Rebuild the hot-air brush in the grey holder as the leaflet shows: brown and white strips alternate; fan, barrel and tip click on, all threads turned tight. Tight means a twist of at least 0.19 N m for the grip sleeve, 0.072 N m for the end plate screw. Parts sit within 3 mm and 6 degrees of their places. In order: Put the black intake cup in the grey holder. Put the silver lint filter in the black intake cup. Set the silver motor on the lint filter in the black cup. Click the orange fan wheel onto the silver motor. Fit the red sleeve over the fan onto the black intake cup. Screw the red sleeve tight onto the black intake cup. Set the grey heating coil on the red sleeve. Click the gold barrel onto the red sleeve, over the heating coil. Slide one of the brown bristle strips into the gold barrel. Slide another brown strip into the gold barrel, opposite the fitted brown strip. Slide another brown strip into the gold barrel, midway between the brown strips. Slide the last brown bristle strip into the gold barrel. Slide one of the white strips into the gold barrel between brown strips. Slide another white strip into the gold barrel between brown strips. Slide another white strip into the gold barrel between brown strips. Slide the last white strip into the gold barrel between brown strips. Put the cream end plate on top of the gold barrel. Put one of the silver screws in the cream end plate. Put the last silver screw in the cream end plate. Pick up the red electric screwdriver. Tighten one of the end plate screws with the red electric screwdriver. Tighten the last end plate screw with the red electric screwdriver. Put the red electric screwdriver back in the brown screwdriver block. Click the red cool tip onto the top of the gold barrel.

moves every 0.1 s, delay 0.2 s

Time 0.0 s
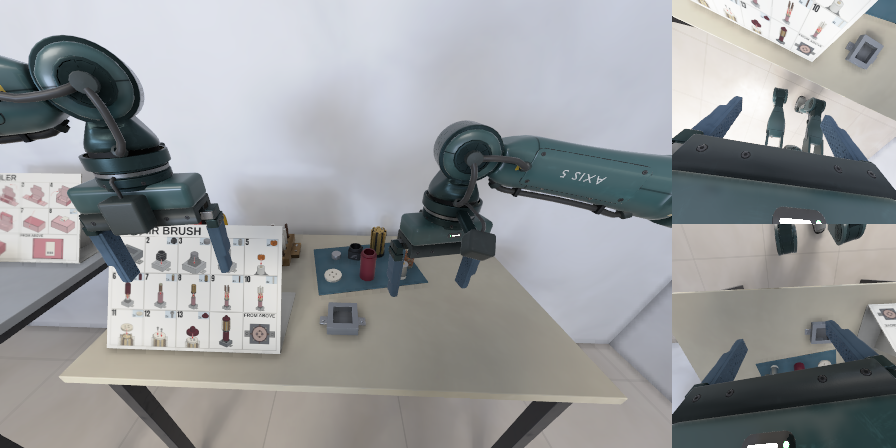C529 R536567320501600499401501484110e606523299 L444549312500600500599500516110e385506266 E491529

hold
B504501498
B513502494
B527505488
B540507483
B551509478
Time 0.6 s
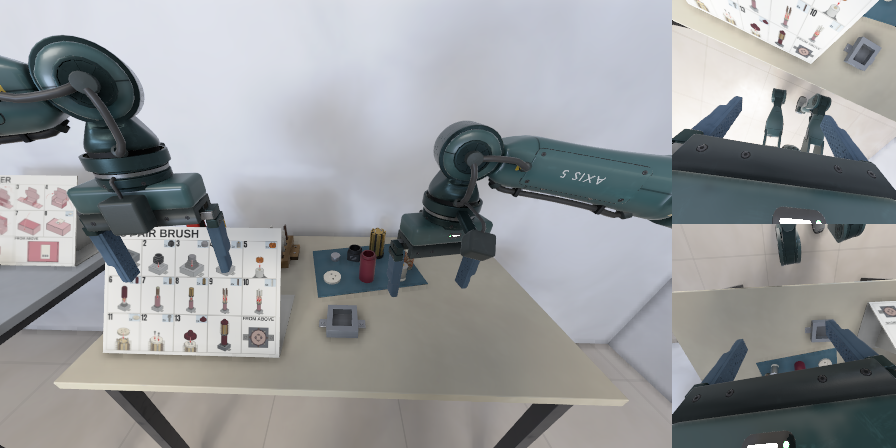C529 R536566320501600500401501484110e606523298 L444549312500600500599500516110e385506265 E491529

B558509475
B563510472
B564510472
B562510472
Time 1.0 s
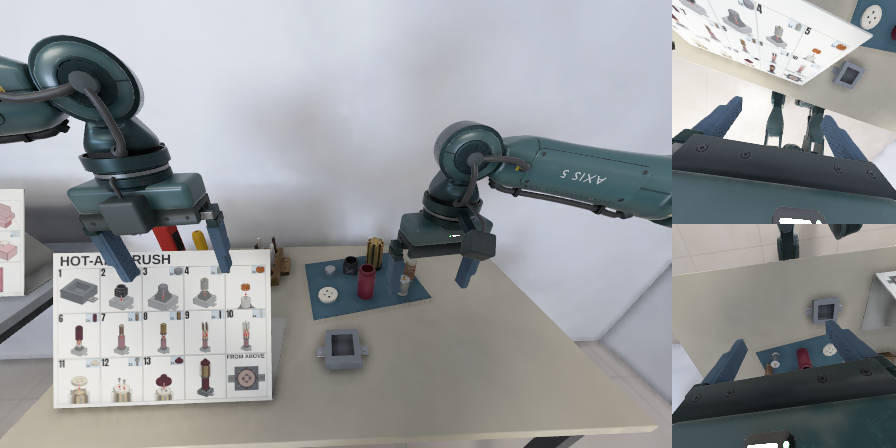C529 R536566320501600500401501484110e607523297 L444549312500600500599500516110e386506262 E491529

B556509475
B548508479
B538507483
B525504488
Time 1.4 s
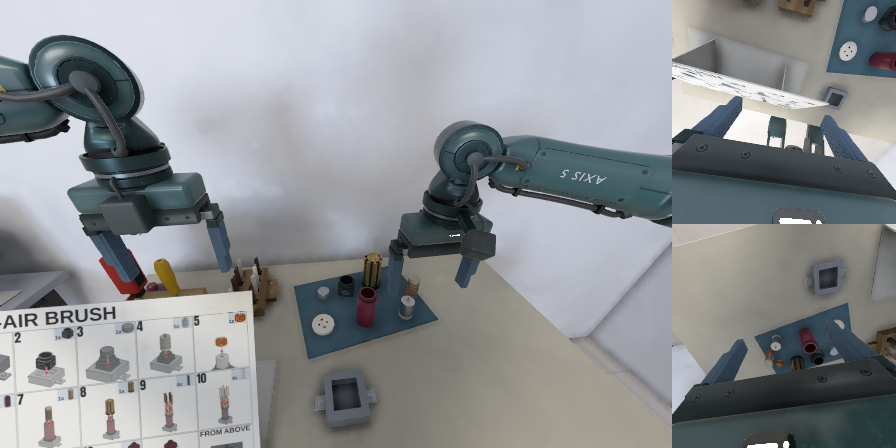C529 R536567320501600499401501484110e607523297 L444549312500600500599500516110e386506262 E491529

B512502495
hold
hold
hold
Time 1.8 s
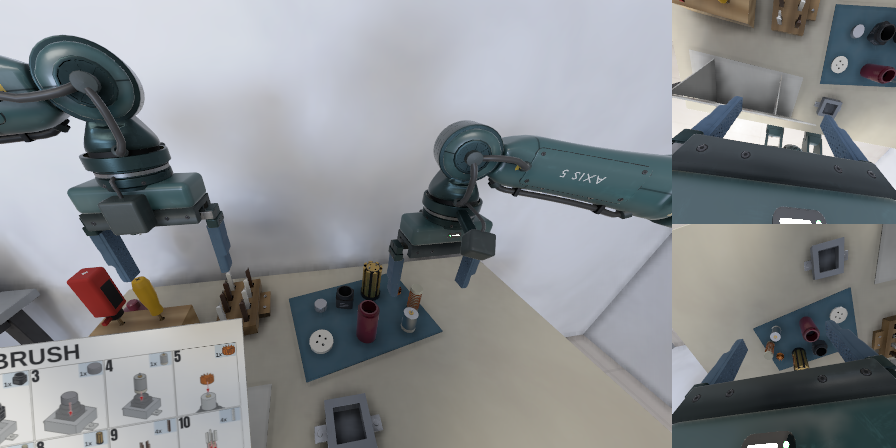C529 R536567320501600499401501484110e606523298 L444549312500600500599500516110e385506266 E491529

hold
hold
hold
R496504506500515500460
R492508512500531500460
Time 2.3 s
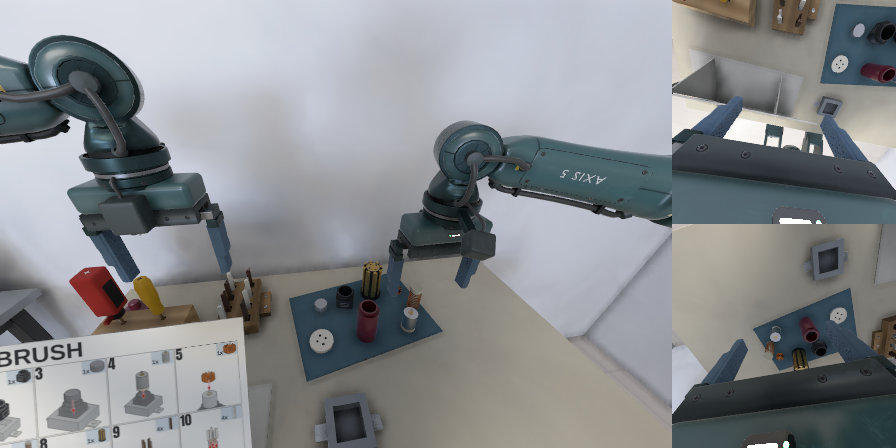C529 R536567320501600499401501484110e606523299 L444549312500600500599500516110e385506266 E491529

R490511516500540500461
R490512516500542501500e490498508
R489513516500544501500e489497508
R489512517500544500500e488498509
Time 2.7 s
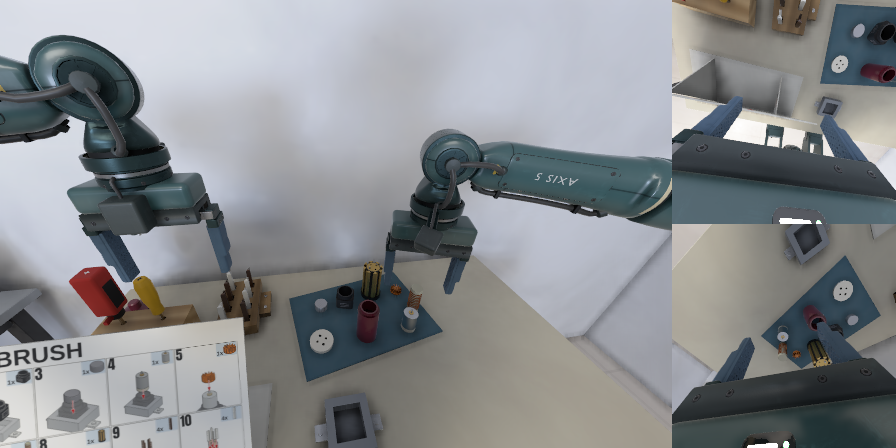C529 R533570325501600499404501528084e604523301 L444549312500600500599500516110e385506266 E491529

R489512518500544500500e488499509
R489512517500544501500e489499508
R489512517500544501500
R489512517500544500500
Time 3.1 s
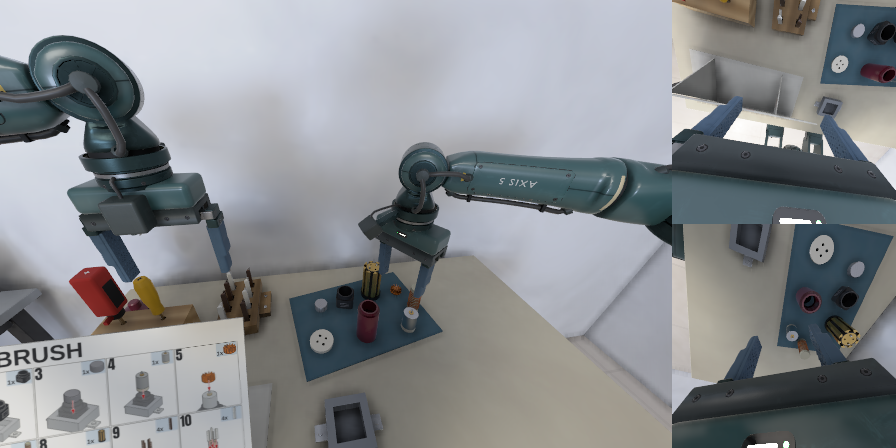C529 R528575332500600499440501580067e598522305 L444549312500600500599500516110e385506266 E491529

R489512517500544500500
R489512517500544500500
R489512517500544500500e485498508
R489512517500545501500
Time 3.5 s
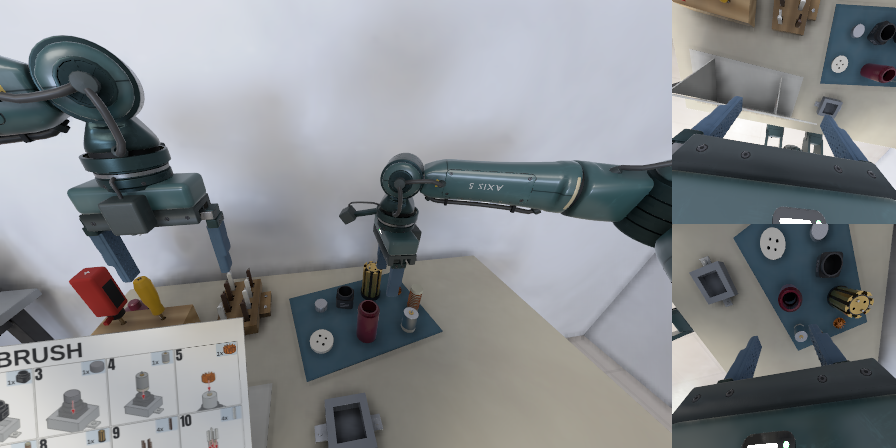C529 R523581339500600499499501600067e593523309 L444549312500600500599500516110e385506266 E491529

R489511517501544500500
R490512517500544500500
R489512516500544500500
R489512517500544501500
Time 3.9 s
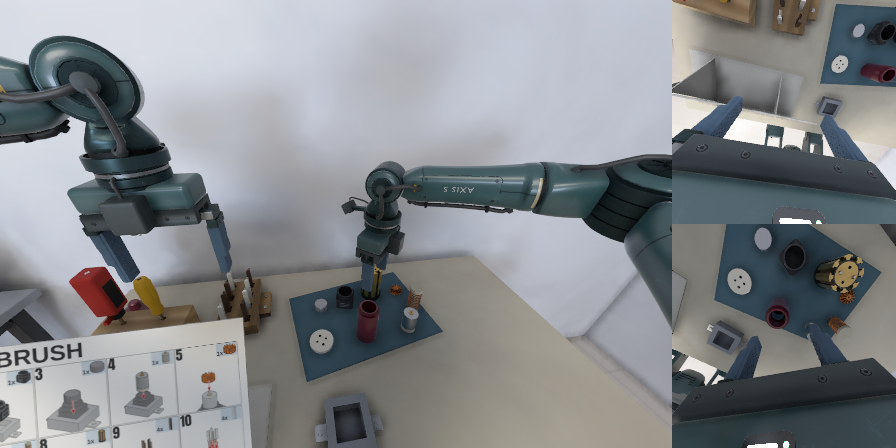C529 R518586346500600500559500580067e586523312 L444549312500600500599500516110e385506266 E491529

R489512517500544500500e482501507
R490513517500544500500e482500506
R489512517500545500500
R489512517500545500500
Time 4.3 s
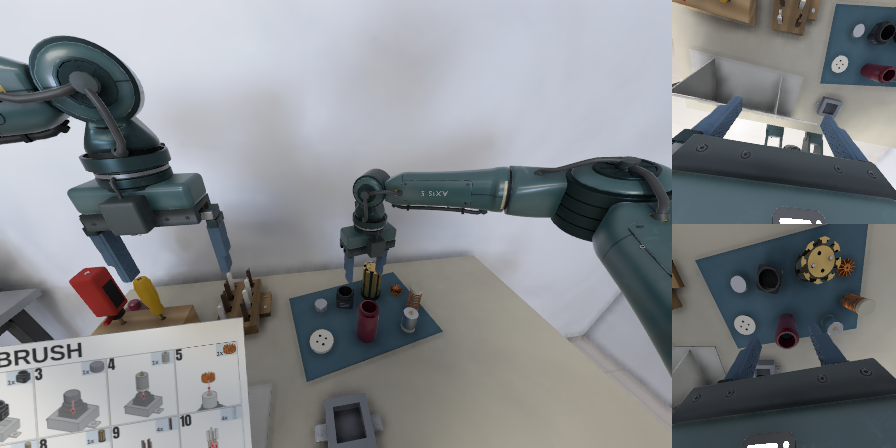C529 R514591353500600500596500529067e579524315 L444549312500600500599500516110e385506266 E491529

R489512516500544500500
R489512517500544500500
R489512517500544501500
R490512516500544501500
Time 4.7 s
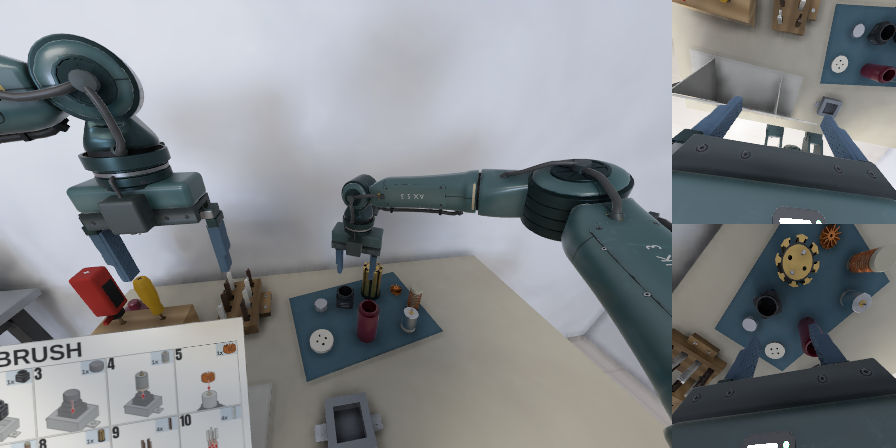C529 R509596360500600500594500465067e571525318 L444549312500600500599500516110e385506266 E491529

R491514514500544500500
R492517512500544500500
R494521509500544500500
R497525505500543500500
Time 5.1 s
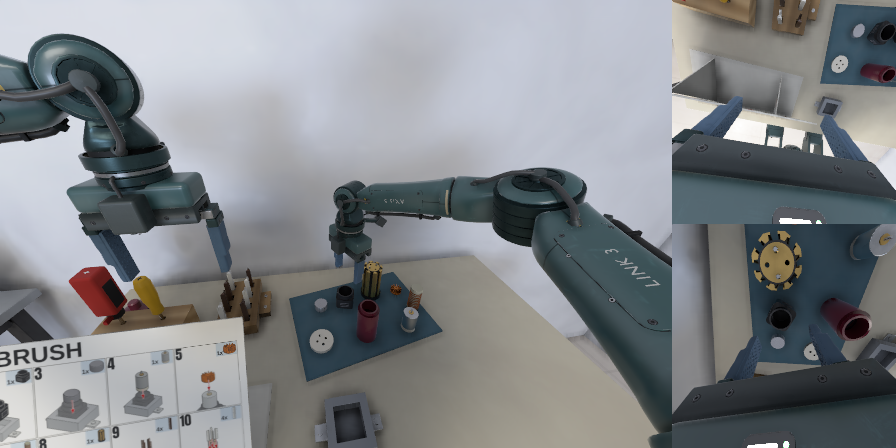C529 R505601367500600500554500416067e563529320 L444549312500600500599500516110e385506266 E491529

R499524502500537500500
R500520500500530500500
R500511500500517501500e498500500
R500504500500506500500e498499500
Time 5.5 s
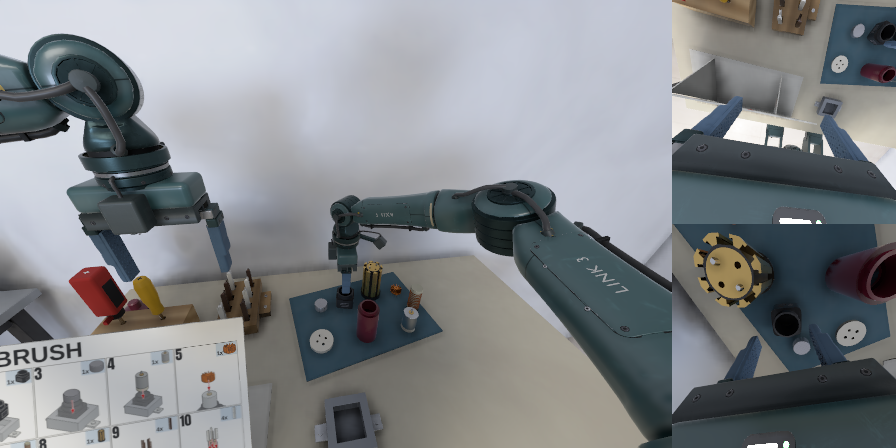C529 R504611369501600500499500400067e558533321 L444549312500600500599500516110e385506266 E491529

R500499500500501500500e499498500
R500500500
hold
R500502500
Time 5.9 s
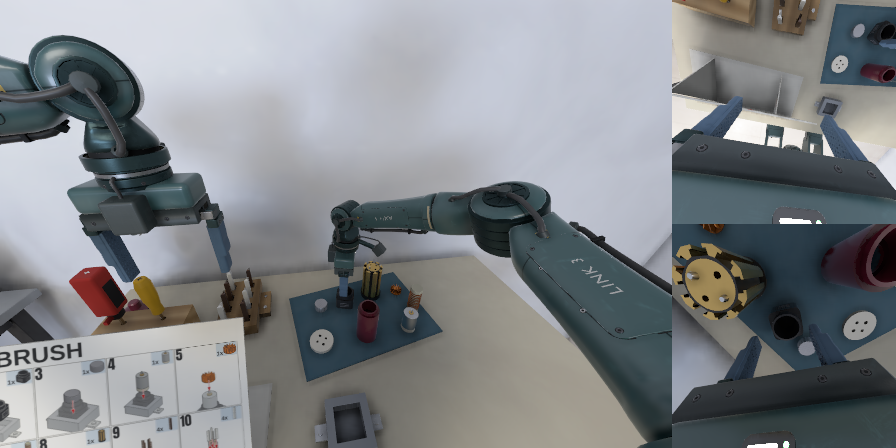C529 R504613369500600500489500401067e557534321 L444549312500600500599500516110e385506266 E491529

R501510498500499500500
R501519496
R501524496
R500523498
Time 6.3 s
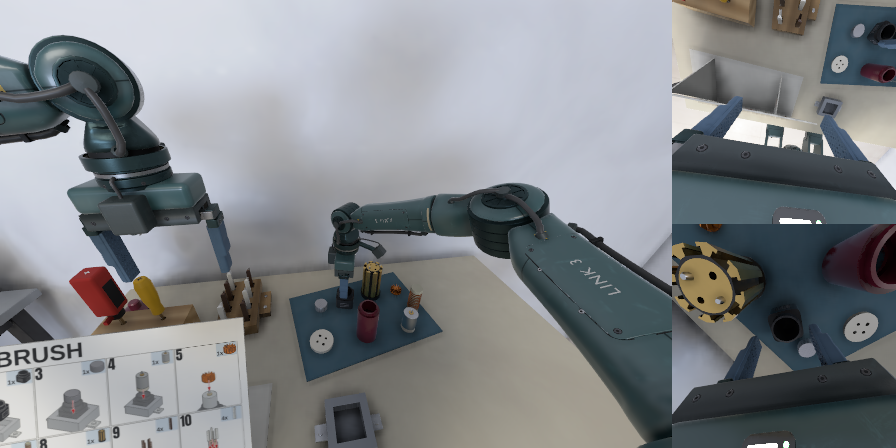C529 R504616368500600500489500401067e557534321 L444549312500600500599500516110e385506266 E491529

R500515500
hold
hold
R500500500500500500476
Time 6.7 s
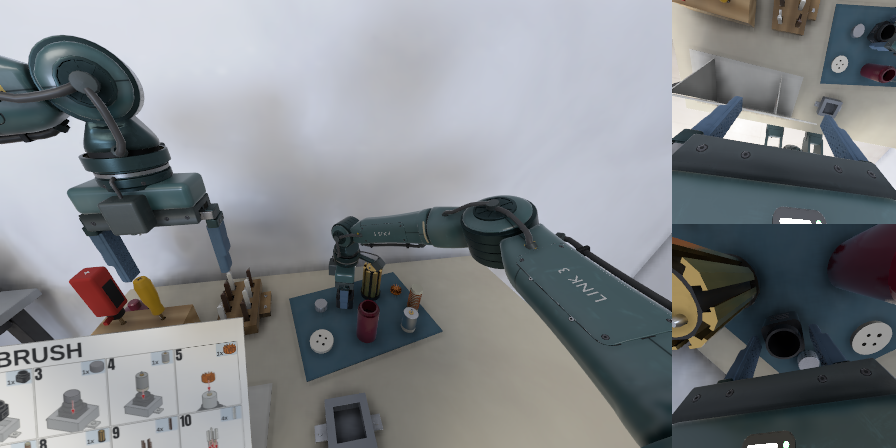C529 R504623367500600500489500401067e556539322 L444549312500600500599500516110e385506266 E491529

hold
hold
hold
hold
hold
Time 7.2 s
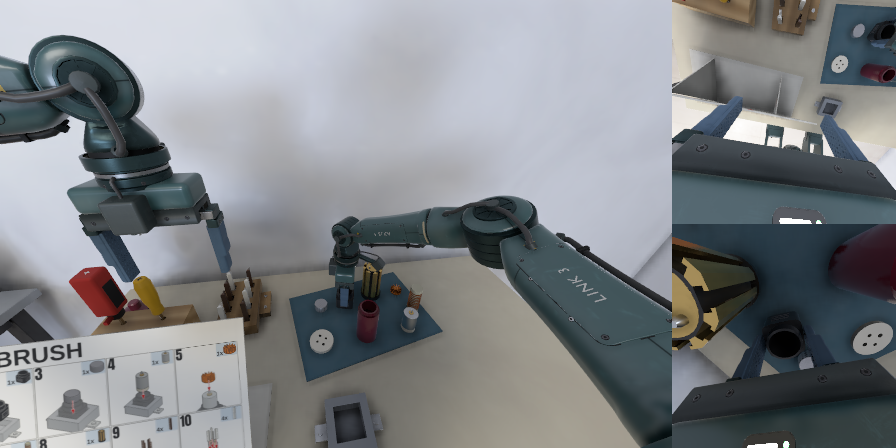C529 R504623368500600500489500401050e556539322 L444549312500600500599500516110e385506266 E491529

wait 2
R500495500
R499488498500498500500
R495480488500490500500
R490477475500480500500
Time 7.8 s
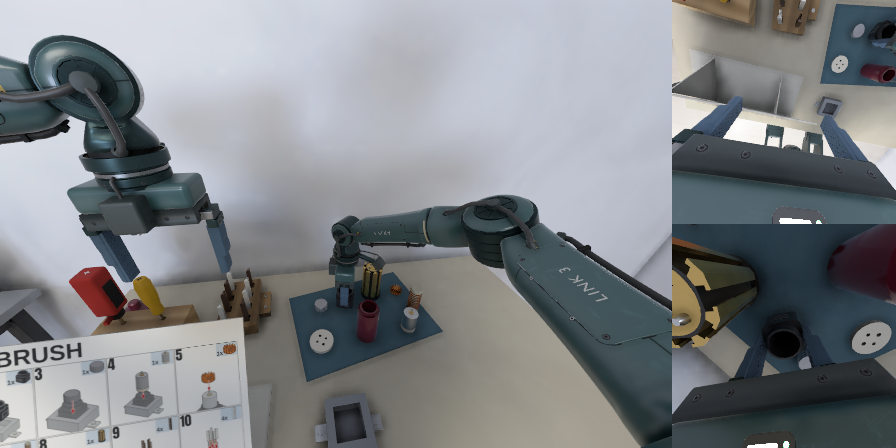C529 R504622367500600500490500401049e556539322 L444549312500600500599500516110e385506266 E491529

R484483462500472500500
R481492454500468500500
R479497450500466500500
R480497450500466500500
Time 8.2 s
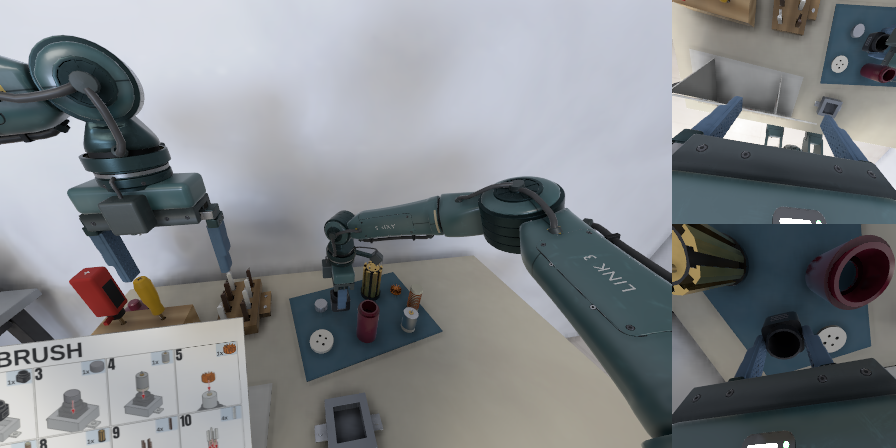C529 R499615355500600500521500402049e560532321 L444549312500600500599500516110e385506266 E491529

R484497448500465500500
R489497447500465500500
R499496447500465499500
R507497448500465499500
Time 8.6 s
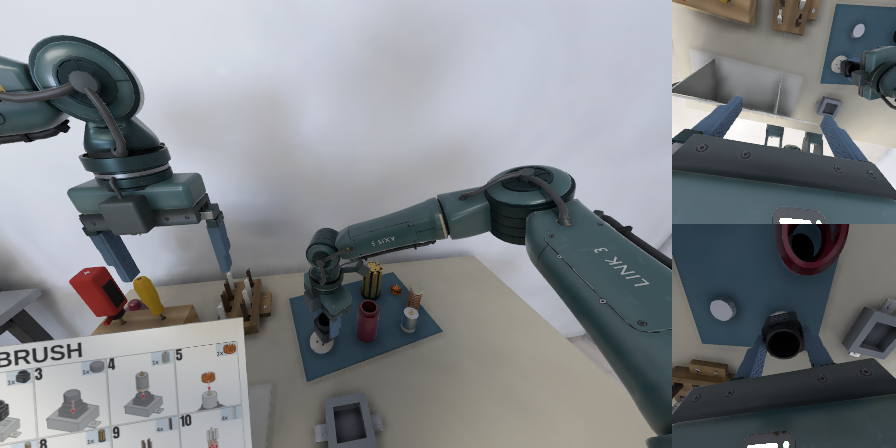C529 R492613334500600501566501425049e560528320 L444549312501600500599500516110e385506266 E491529

R514497449500465500500e510488496
R518497449499465500500e511489496
R520497449499466499500
R519499452500468499500
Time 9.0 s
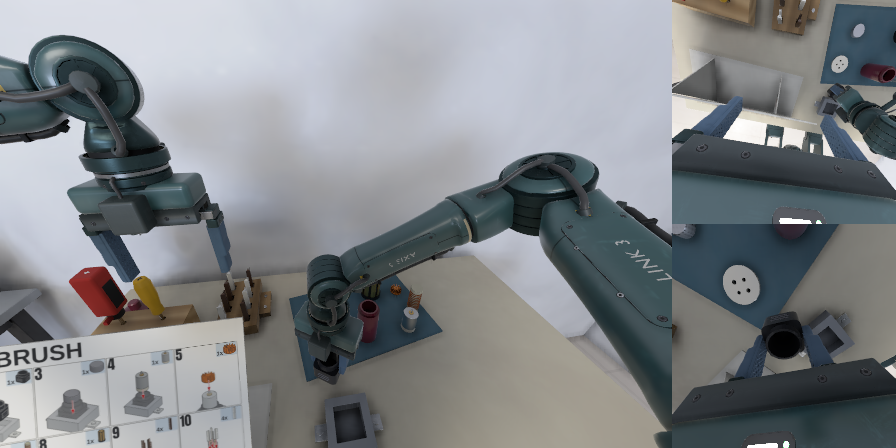C529 R496612312500600501594501467049e562524319 L444549312501600500599500516110e385506266 E491529

R514505462500473500500
R509511474499480500500
R505510486499489500500
hold
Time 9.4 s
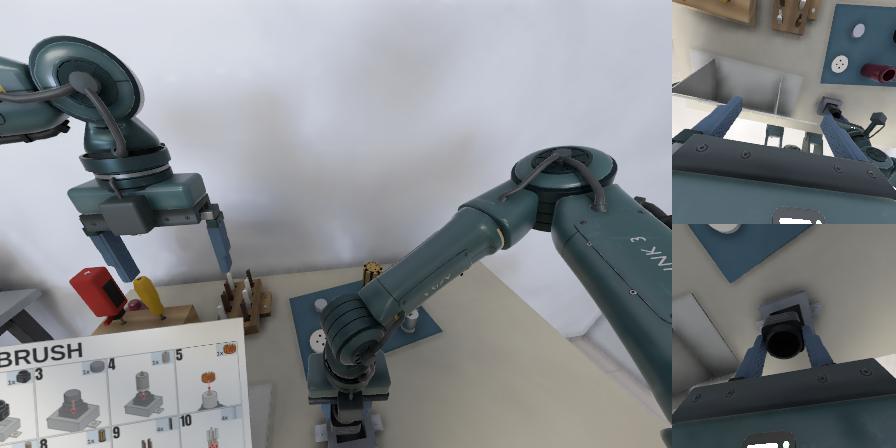C529 R503613294500600501600500510049e565522318 L444549312500600500599500516110e385506266 E491529

hold
hold
R501501508
R502503514
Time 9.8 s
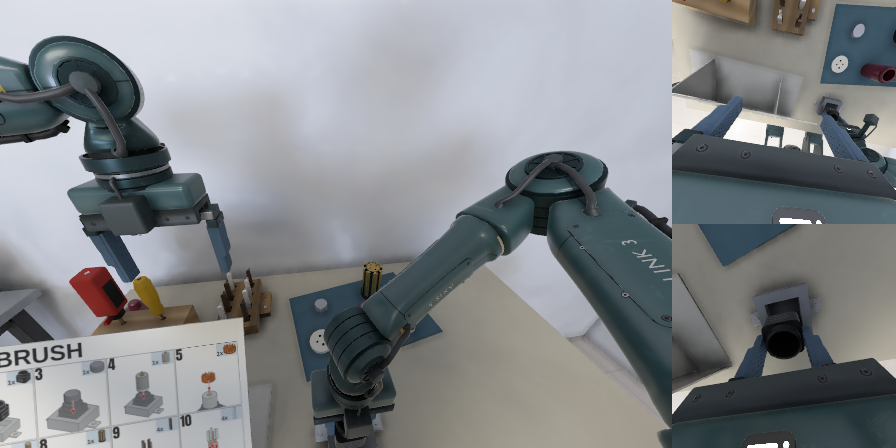C529 R504615292500600500599500516049e564523319 L444549312500600500599500516110e385506266 E491529

R502506511
R501508504
R500510500
R500511500
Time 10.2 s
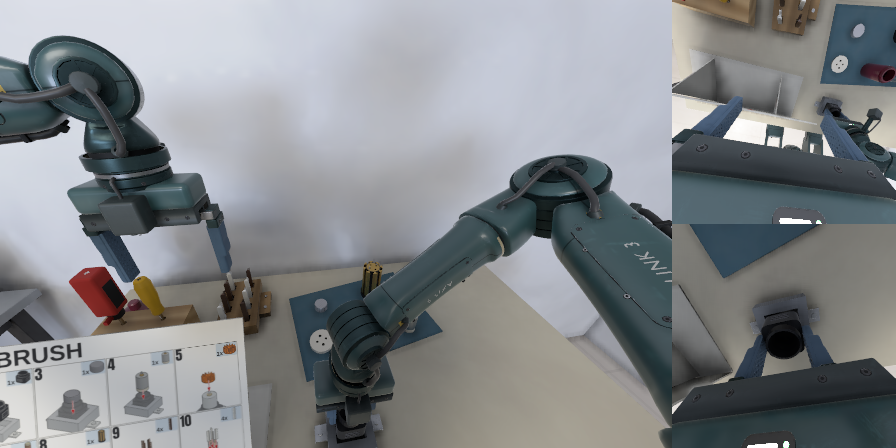C529 R504616296500600500599500516049e566524319 L444549312500600500599500516110e385506266 E491529

R500512501e493505501
R500512501
R500508500
hold
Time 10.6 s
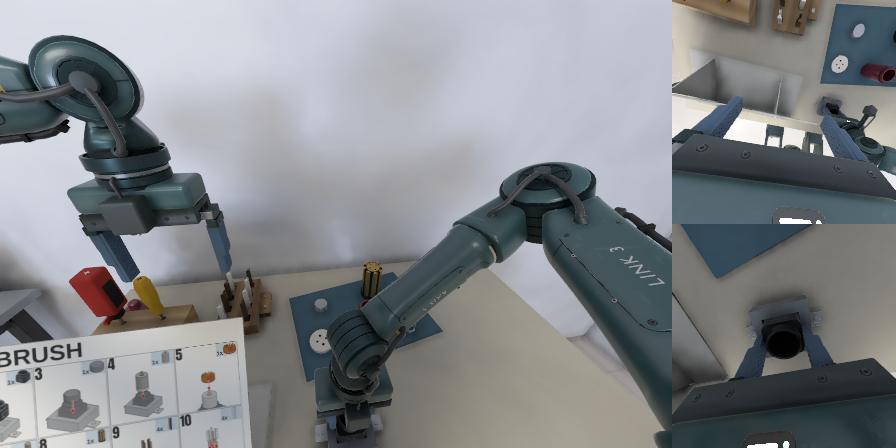C529 R504621296500600500599500516049e565527320 L444549312500600500599500516110e385506266 E491529

R500501500501500500500
hold
hold
R500500500
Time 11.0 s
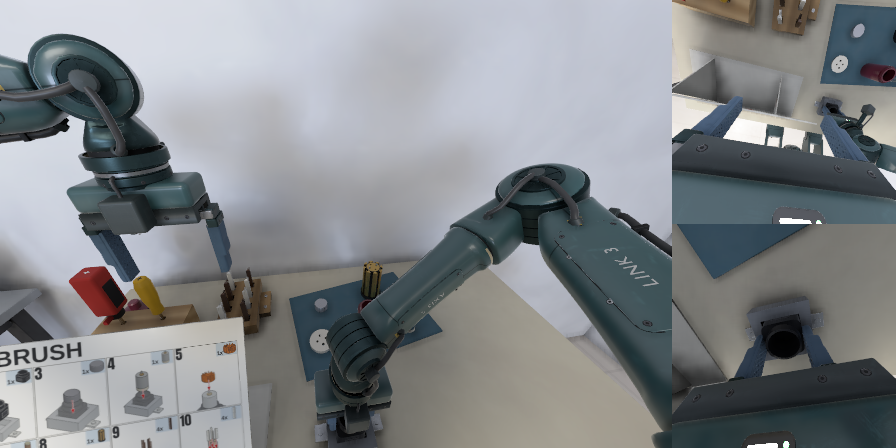C529 R505622296500600500599500516049e564527320 L444549312500600500599500516110e385506266 E491529

hold
hold
hold
R500500500500500500511
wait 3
R500499500
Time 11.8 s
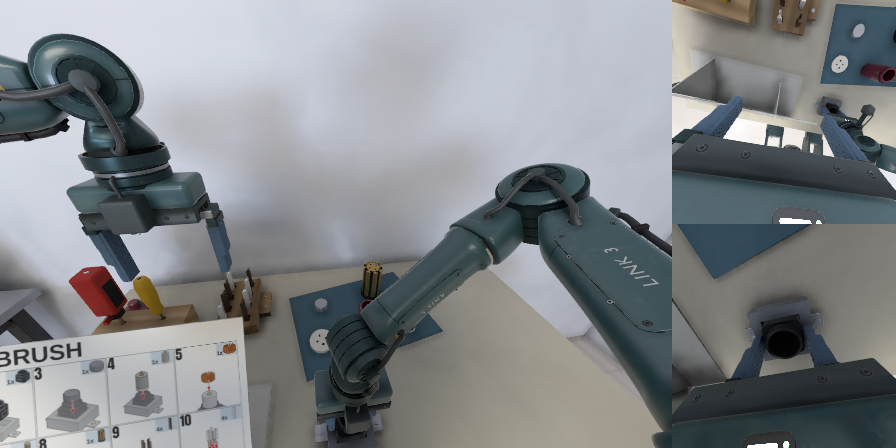C529 R505622296500600500599500516059e564527320 L444549312500600500599500516110e385506266 E491529

R500489500
R500476501500500500493
R497473511500508500500
R494478524500519500500
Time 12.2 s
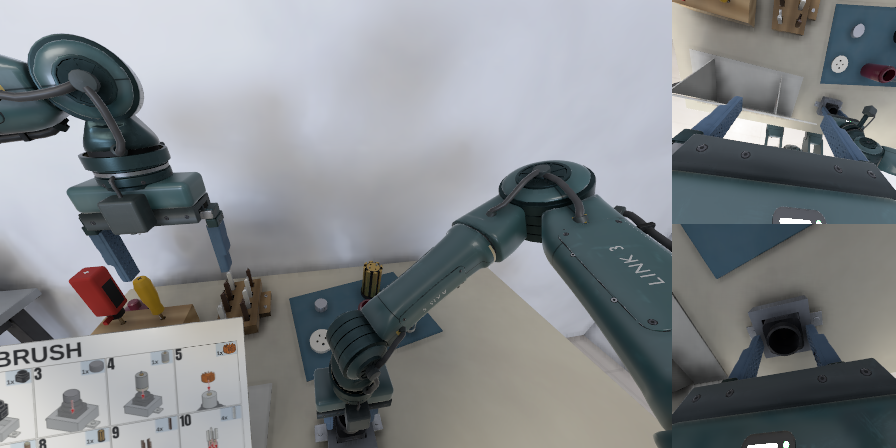C529 R505619296500600500599500516060e564526319 L444549312500600500599500516110e385506266 E491529

R491490538499527500500
R488500547499531500500e497503501
R487507551500533500500
R487508551500534500500
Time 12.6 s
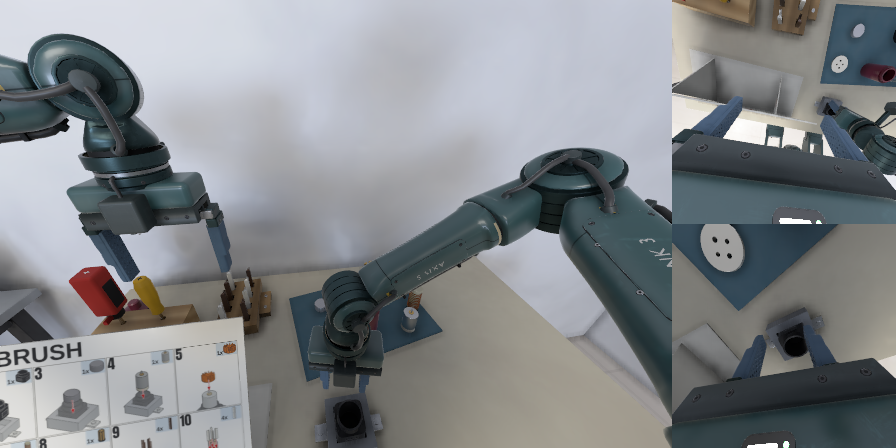C529 R502612307500600500599500487053e568522318 L444549312500600500599500516110e385506266 E491529

R487508551500534500500
R487508552501533500500
R487508551501533500500
R487508551500533501500
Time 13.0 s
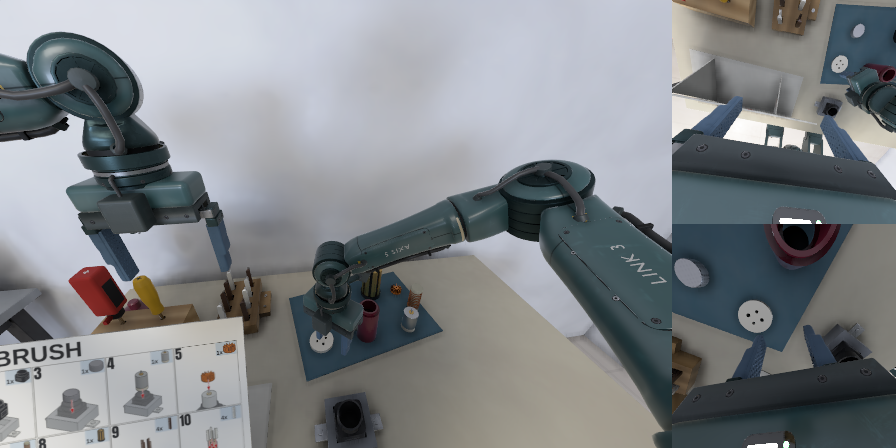C529 R496615329501600499581499441053e563526320 L444549312500600500599500516110e385506266 E491529

R487508552500534501500
R487508551501533500500
R488507545501529500500
R490506536501524500500
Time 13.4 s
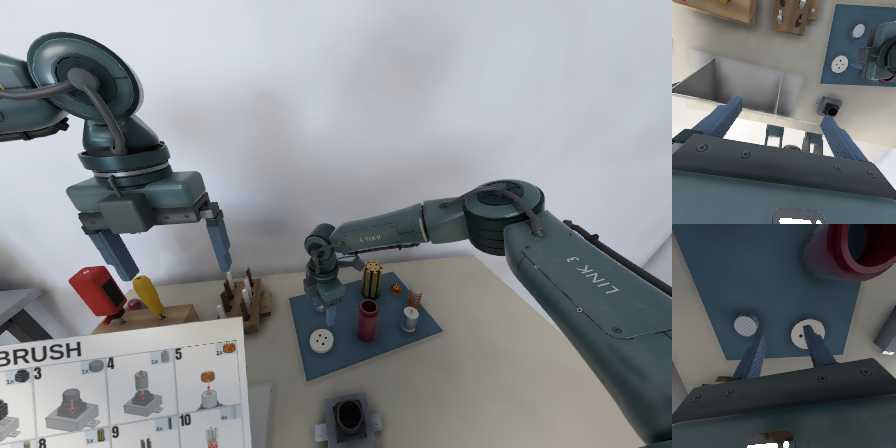C529 R490618350500600499544499410053e555533321 L444549312500600500599500516110e385506266 E491529

R494504522500515500500
hold
hold
hold
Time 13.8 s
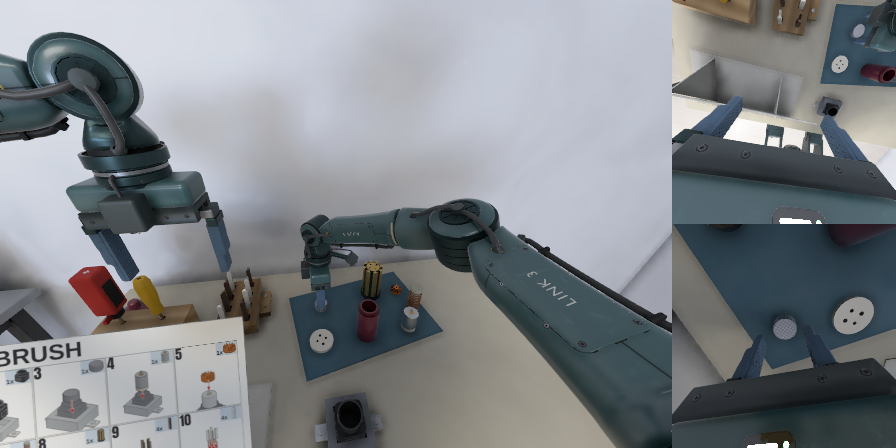C529 R487620363500600499515499401053e543540321 L444549312500600500599500516110e385506266 E491529

R501506499
R502512498501500500500
R502515498
R501514499
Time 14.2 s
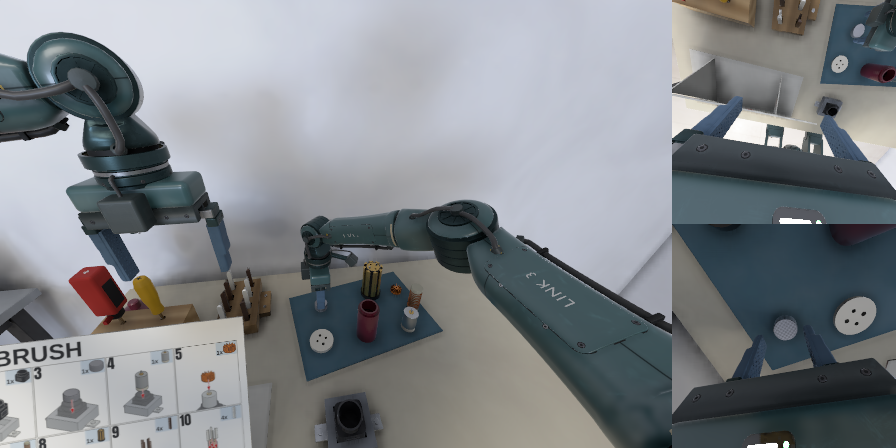C529 R487622363500600500516500401053e543540321 L444549312500600500599500516110e385506266 E491529

R500509499
hold
hold
R500500500500500500478
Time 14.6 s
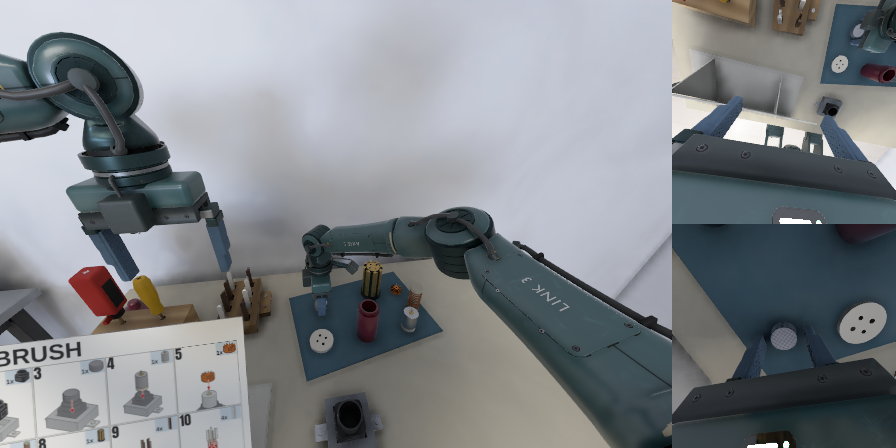C529 R487626362500600500516500401053e543543321 L444549312500600500599500516110e385506266 E491529

hold
hold
hold
hold
